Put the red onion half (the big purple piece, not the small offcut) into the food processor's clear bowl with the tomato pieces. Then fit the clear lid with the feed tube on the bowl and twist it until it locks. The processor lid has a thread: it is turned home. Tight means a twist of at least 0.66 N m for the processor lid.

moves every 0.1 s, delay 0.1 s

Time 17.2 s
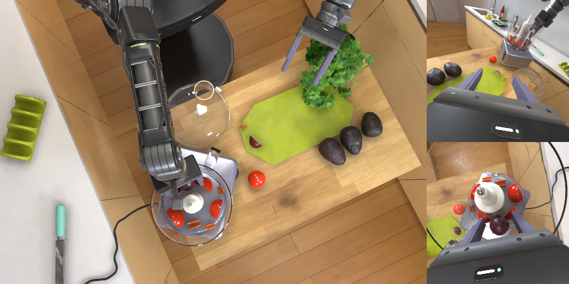C583 R483749250511597476410500457070e454689348 L559746325462548421408493540080e537670435

R499477501495500498500 L476496501499502499500
R499465501492500496500 L465494502499503499500
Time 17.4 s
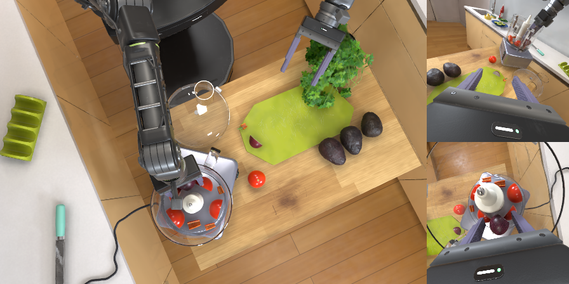C583 R483747250512596475410500457070e454688349 L557746325462548421409494540080e537670436

R498456501490500495500 L457495502499504498500
R498451501488500495500 L451497501499505498500
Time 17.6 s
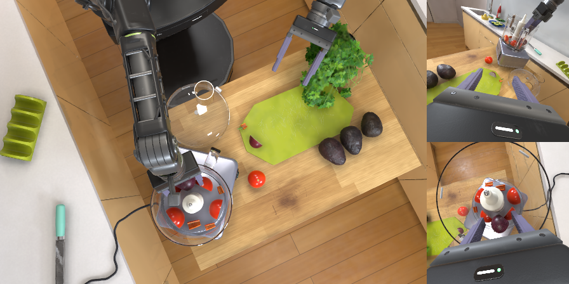C583 R483740250515594470410500457070e452684352 L550745325461548421410495542080e535670440

R498449502488500494500e490482524 L450498500499505498500
R493453505487501494500 L450500501500505498500
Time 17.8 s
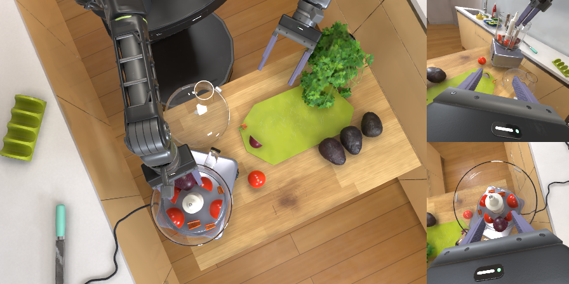C583 R483729250518590461410500457070e450679358 L540744325459548423411497546080e534670444

R485459508487502494500 L449503501502506497500
R470472510488505495500 L449505501503507497500
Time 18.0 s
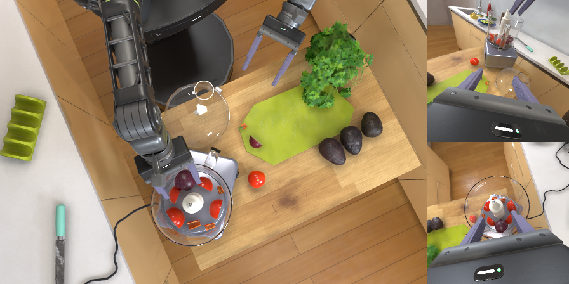C583 R482719251522585453409500458070e447675364 L529744325456548424413498549080e533670446

R457486510489508496500e484484541 L450506500503507497500
R451496509491509497500e495491538 L452509499503506497500
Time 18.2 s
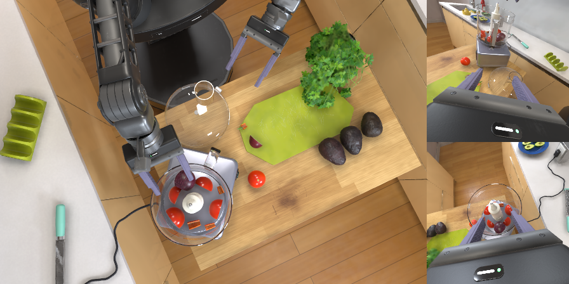C583 R476712253524580444408500461070e442670373 L518745325454551428415499553080e532670447

R449498507492510498500e500496532 L456512498503506497500
R448500506493510498500e497497526 L465516496503505498500
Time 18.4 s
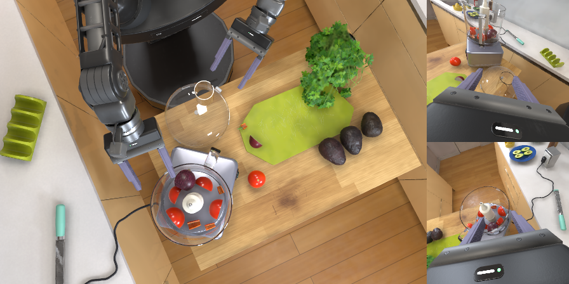C583 R465711255522575437406500467070e440668381 L507747325452554431418500557080e532669445

R447502506494511499500e495498522 L474519494502503499500
R447503505494511499500 L484518495
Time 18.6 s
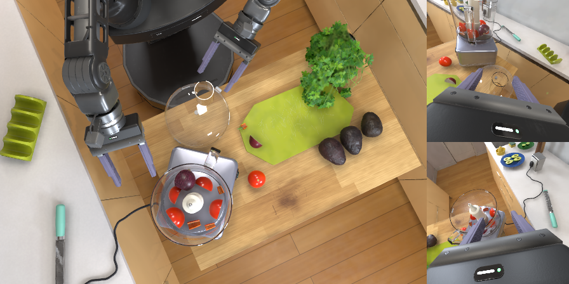C583 R454711256519570432403500474070e439667387 L499751324450557434420500560080e532668441

R448503505495511500500 L491515496500501499500
R448503505495511500500 L496508498
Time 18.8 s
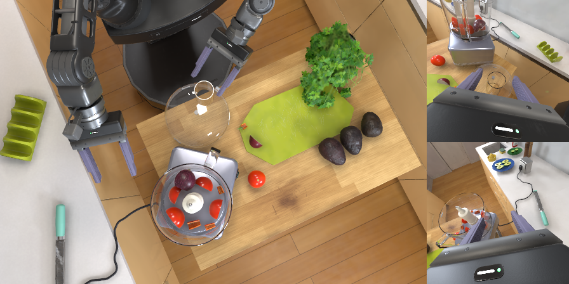C583 R442712257514567427402501482070e437666391 L495755322450557435421499561080e532668436

R449503504495510500500
R449504505496510500500
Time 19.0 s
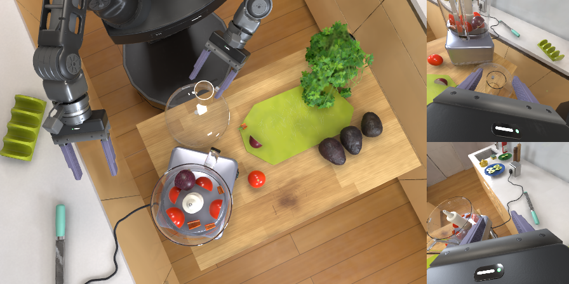C583 R431713258508564424401500490070e436666394 L494758321450558436421500562080e532668433

R450504505496511500500
R456503504496510501500e496499503
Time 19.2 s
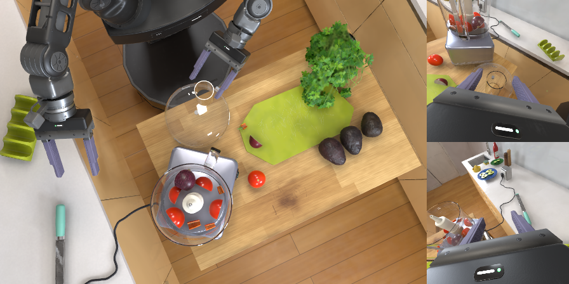C583 R420714259502562421400500497070e435666395 L494758322450558436421500562080e532668433

R464502504497508501500e498499500
R472502504498506500500e504501498
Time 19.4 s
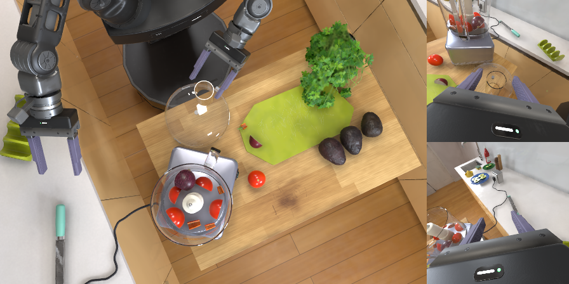C583 R410715259496559419400500505070e434666396 L494758322450558436421500562080e532668433

R479501503499504500500e504501497
R488500502499502501500
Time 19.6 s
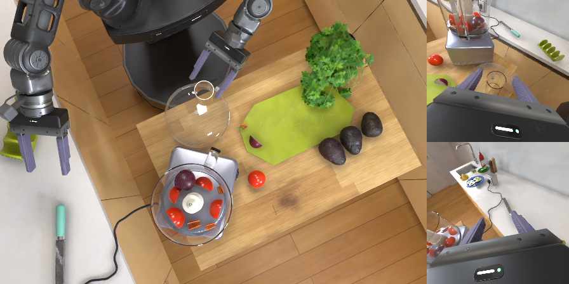C583 R404716260493558419400500509070e434666396 L494758322450558436421500562080e532668433

R496500501
hold
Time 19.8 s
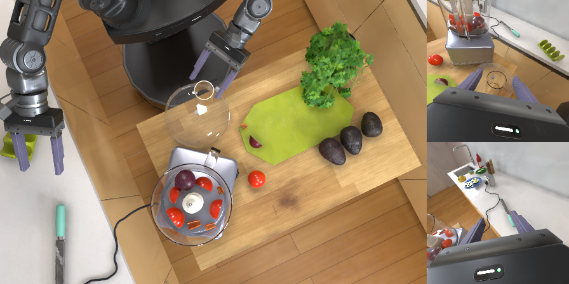C583 R401716260491557419401500511070e434666395 L494758322450558436421500562080e532668433

hold
hold
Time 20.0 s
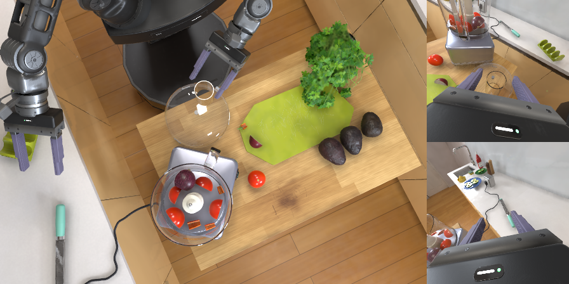C583 R401716260491557418401500511070e434666395 L494758322450558436421500562080e532668433

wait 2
R501499502 L500499502
hold
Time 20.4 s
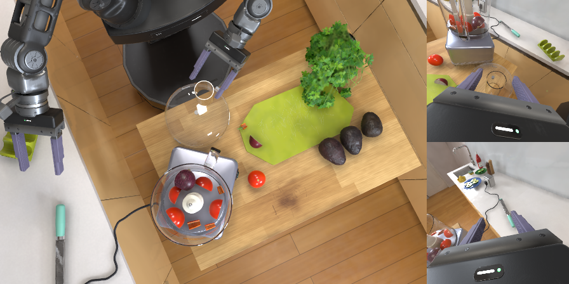C583 R401716260491557418401500511070e434666395 L494758322450558436421500562080e532668433

L499499501
hold
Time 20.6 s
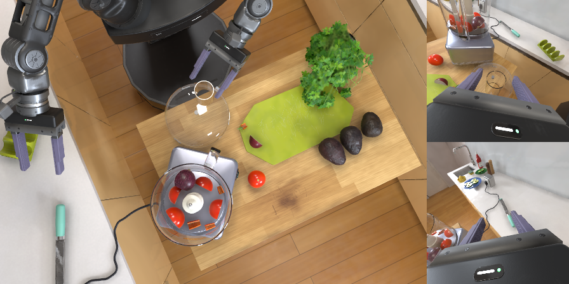C583 R401716261491557418401500511070e434666395 L494757322450558436421500562080e532668434

hold
L498508498
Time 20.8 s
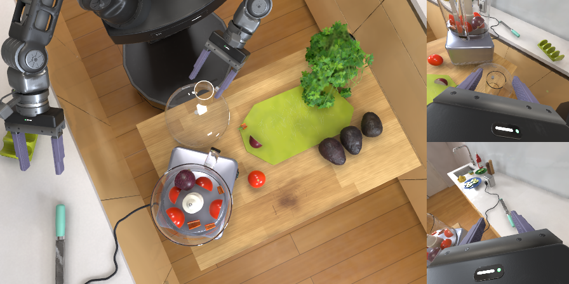C583 R401716261491557418401500511070e434666396 L494757322450558436421500562080e532668434

L496517496
L494523494
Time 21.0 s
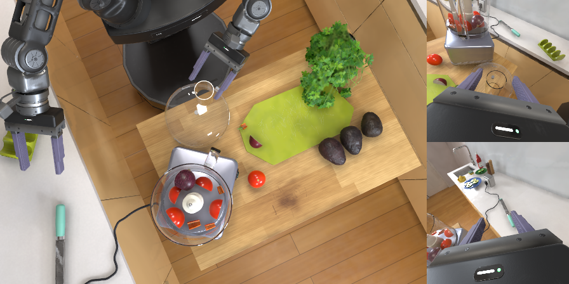C583 R401716261491557418401500511070e434666395 L494760321450558436421500562080e532668432

L493524493
L494522494
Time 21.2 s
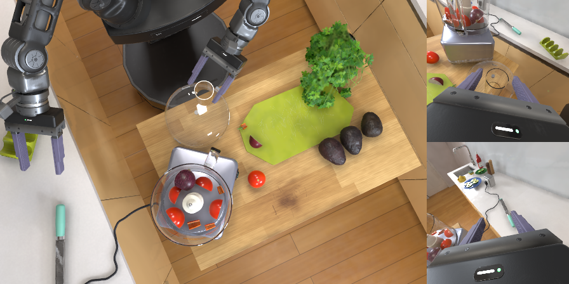C583 R401716261491557418401500511070e434666396 L492765319450558436421500562080e532668426

L495519495
L496514496
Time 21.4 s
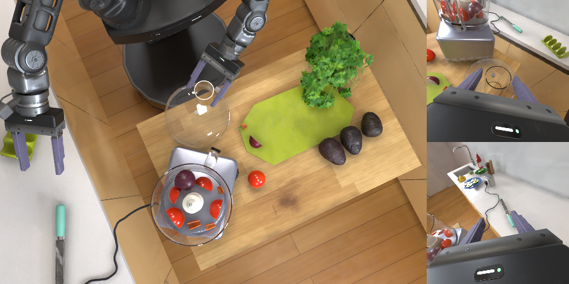C583 R401716260491557418401500511070e434666396 L491770318450558436421500562080e532669420

L497510497
L498505499
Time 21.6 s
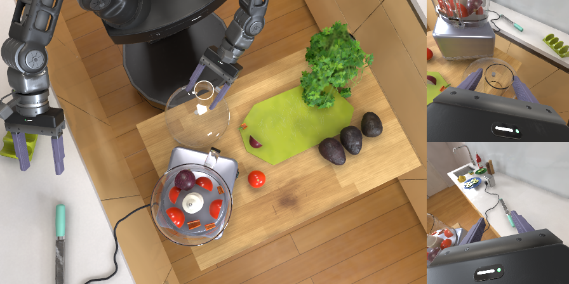C583 R401716260491557418401500511070e434666396 L490773317450558436421500562080e532670416

hold
hold
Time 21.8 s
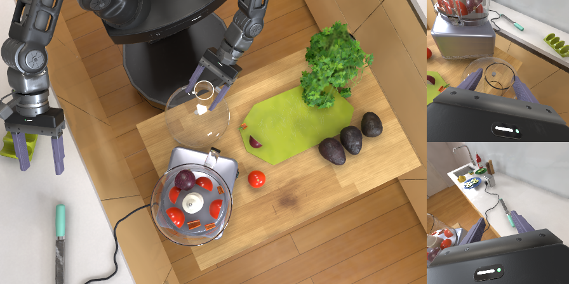C583 R401716260491557418401500511070e434666396 L490774316450558436421500562080e532670414

hold
L500500501
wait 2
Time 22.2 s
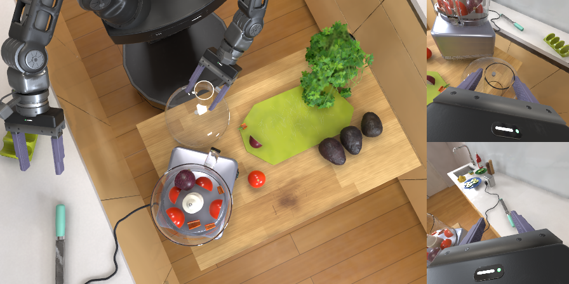C583 R401716260491557418401500511070e434666395 L490774316450558436421500562080e532670414

hold
L500499501500500500460
L500499501500500500460
L499499501500500500460
hold
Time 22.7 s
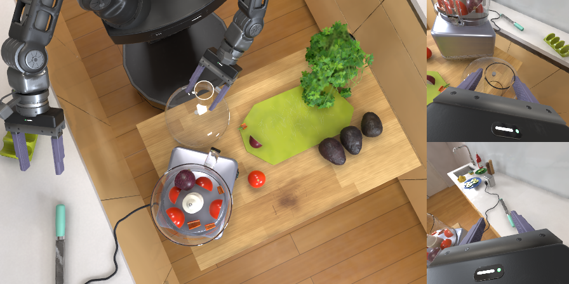C583 R401716260491557418401500511070e434666395 L490774316450558436421500562080e532670414

L500499501500500500460
L500499501500500500460
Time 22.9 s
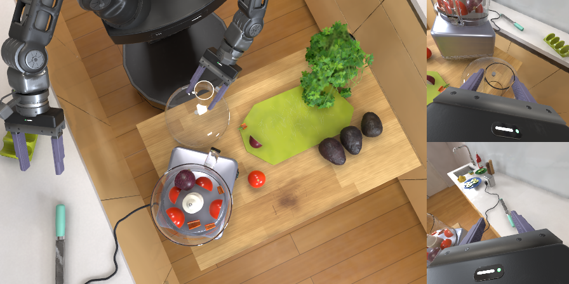C583 R401716260491557418401500511070e434666395 L490774316450558436421500562069e532670414

L500499501499500500460
L499500501499500500490
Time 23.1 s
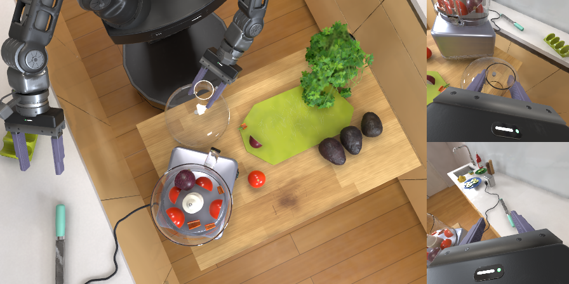C583 R401716260491557418401500511070e434666395 L490774316450558436421500562057e532670414

L499494502500500500490
L499483503500500500490
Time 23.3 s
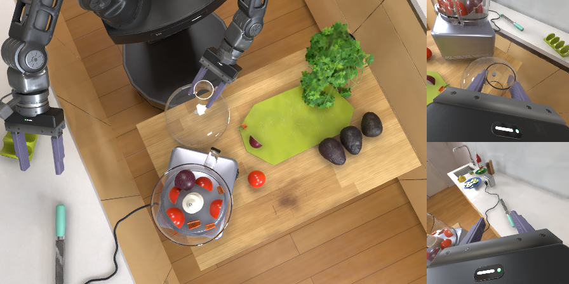C583 R401716261491557418401500511070e434666395 L490774316450558436421500562057e532670414

L498468505
L495457508499499501500
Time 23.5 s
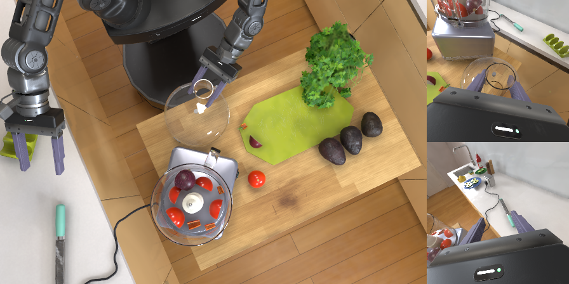C583 R401716260491557419401500511070e434666395 L490771317450558436421500562057e532669417

L492451509499498501500
L489448508499498501500
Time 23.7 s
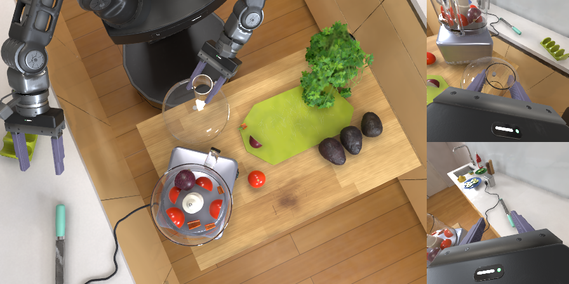C583 R401716260491557418401500511070e434666396 L489762318450558435421500561057e531668426

L487447507499497501500
L486446506499496500500
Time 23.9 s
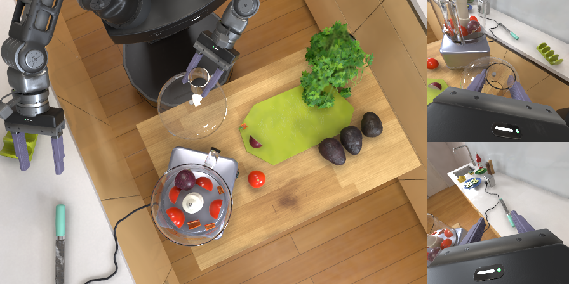C583 R401716261491557418401500511070e434666395 L486752320451558435420500560057e531668436

L485446505499495500500
L485447502499494501500
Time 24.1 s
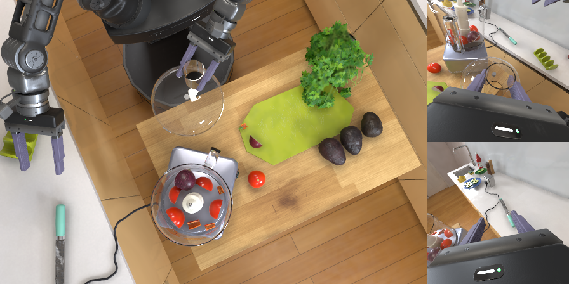C583 R401716260491557419401500511070e434666395 L483740321453558433418500557057e530668444

L486448497499493501500
L488448491499492501500
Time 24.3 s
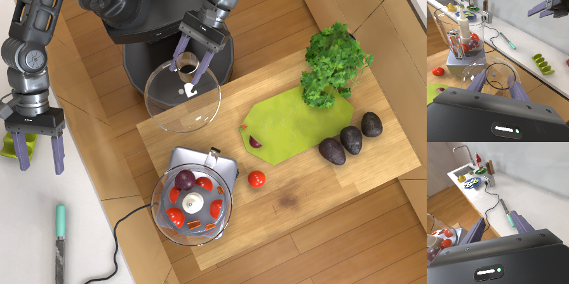C583 R401716261491557418401500511070e435666395 L480729322456557431416500554057e528669449

L491456488499492501500
L495471488498494501500
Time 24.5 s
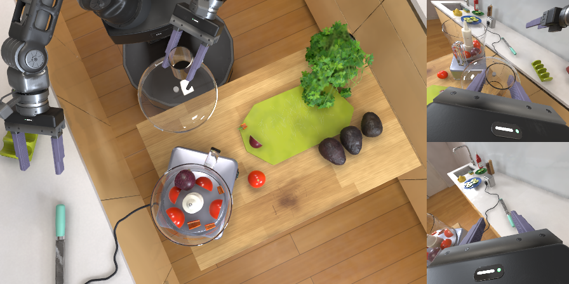C583 R401716261491557418401500511070e435666395 L478718320461557428412500548057e526668450

L498481488498495501500
L499483489499496501500
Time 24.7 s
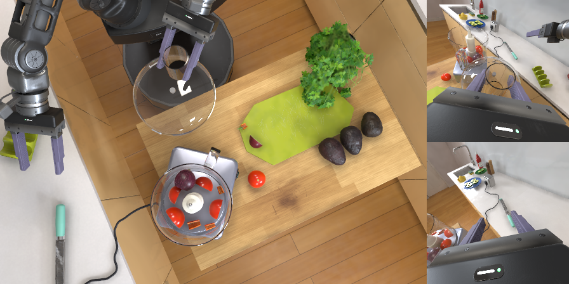C583 R401716261491557418401500511070e435666396 L477711317464557426410501544057e525668449

L500483489499496501500
L500483489499495501500
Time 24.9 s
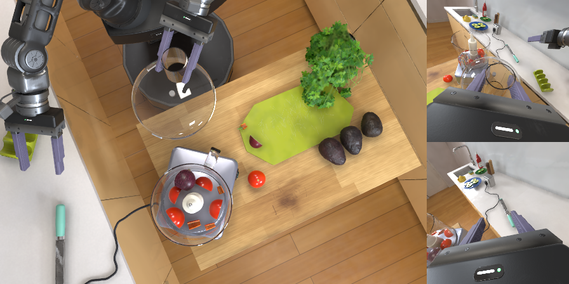C583 R401716261491557418401500511070e434666396 L477708314466556425409500541057e525667447

L500486489499496500500
L502489488499496500500
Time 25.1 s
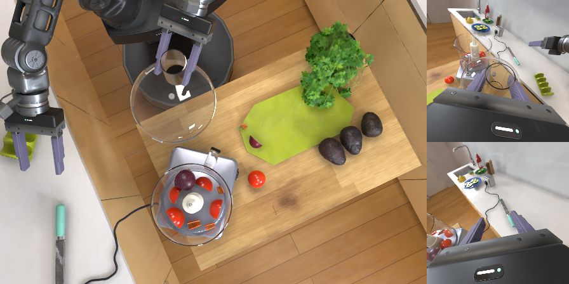C583 R401716260491557418401500511070e434666396 L477704312469556423407500538057e524667445

L502490488499496500500
L502490488499496500500
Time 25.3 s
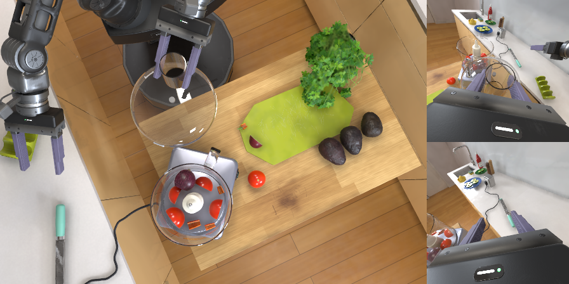C583 R401716260491557418401500511070e434666396 L477702309471556422406500535057e521666443

L501490487499496500500
L502490487499496500500
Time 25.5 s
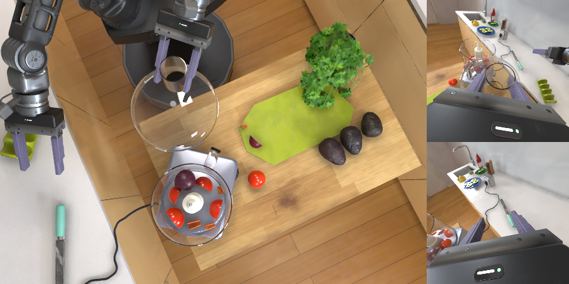C583 R401716260491557418401500511070e435666396 L478700306474556421405500532057e517665441

L504488483499495500500e476497489
L506486475499494500500e465497482
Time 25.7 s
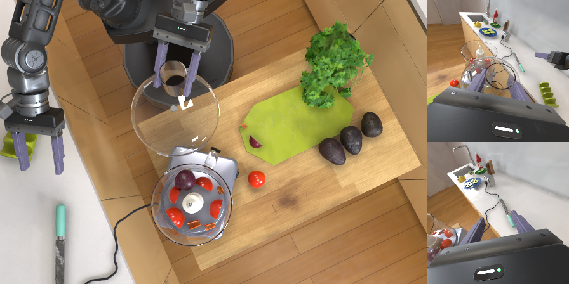C583 R401716260491557418401500511070e435666396 L478698303476556420404500529057e513664439

L507486468499492500500e459500476
L509487462499491500500e454504468
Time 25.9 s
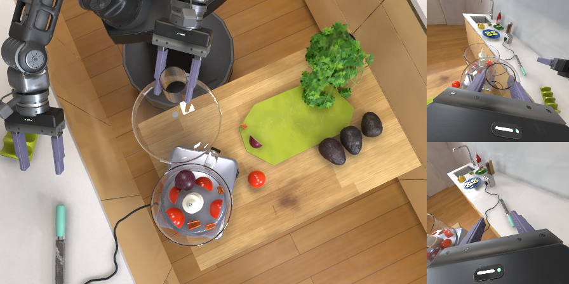C583 R401716261491557418401500511070e435666396 L479695298480556419403500525057e506663436

L511487455499490500500e451510458
L511489450498490500500e454516450
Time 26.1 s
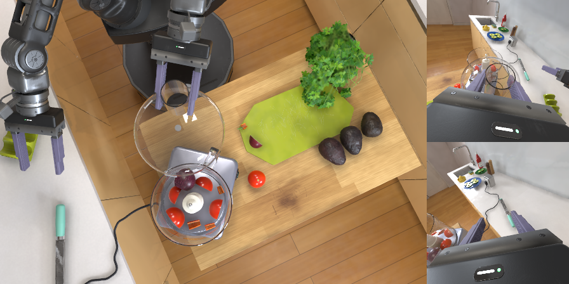C583 R401716261491557418401500511070e435666396 L481693289485556419402500518057e496664428

L509492449498491500500e465521446
L506497450498492500500
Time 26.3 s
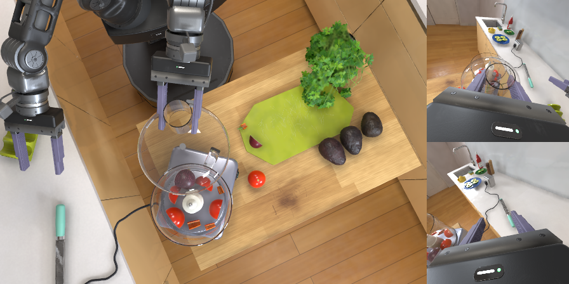C583 R401716260491557418401500511070e434666396 L483691278491556418401500511057e486668417

L505503451498494500500
L503509458498496500500e493526455
